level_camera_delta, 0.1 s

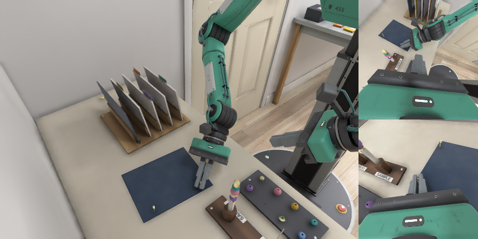R 46 593 379, -33 58 -75, -92 0 40, 4. L 209 396 360, -58 67 47, 63 0 77, 0. Base. Camera 617, -1 67 74, 100 2 0

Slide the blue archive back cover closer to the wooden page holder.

R504498504500500500496 L500500500500500500501 B500500500
